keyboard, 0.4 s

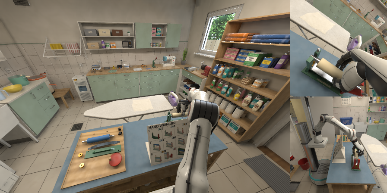R 364 670 738, 3 98 -20, -13 20 97, 37, tips 22 41 176, 34 100 178, 9 100 178, -14 60 80, -31 59 72. Base. Camera 816, 0 53 85, 100 0 0

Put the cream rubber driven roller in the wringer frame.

> f41 x14
